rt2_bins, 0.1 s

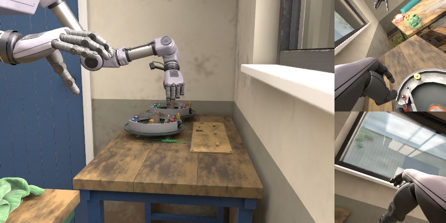R 382 -257 311, 70 26 -66, 71 -17 68, 96, tips 15 -12 123, 26 105 124, 5 106 125, -16 106 122, -40 102 103. L 480 349 146, 0 0 -100, -21 98 0, 8, tips 15 -30 124, 22 -63 126, 5 -43 75, -11 -40 66, -27 -37 60. Base. Camera 605 -860 346, -11 98 -19, 99 11 0

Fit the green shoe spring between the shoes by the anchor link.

0 128 128 128 128 128 128 0 128 128 128 128 128 128 128 128 128 128 128 128 128 128 128 128 128 128 128 128 128 232 128 128 128 128 128 128 128 128 128 128 128 128 128 128 128 137 119 128
